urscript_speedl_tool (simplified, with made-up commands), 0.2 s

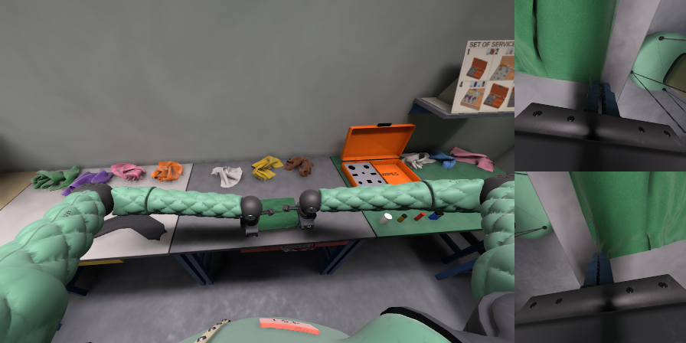R 202 744 401, -1 100 7, -8 -7 99, 2. L -26 741 367, 0 100 6, 8 6 -99, 7. Base. Head -5 44. Camera 1582, 0 70 71, 100 0 0

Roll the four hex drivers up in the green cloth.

right: speedl(in_tool([0.001, 0.038, -0.071, -0.14, -0.01, 0.00]), a=5)
right: rq_move(255)
left: speedl(in_tool([-0.002, -0.041, -0.082, 0.16, 0.04, 0.00]), a=5)
left: rq_move(240)
set_base([0.000, 0.000, 0.00])
set_head([0.00, 0.00])
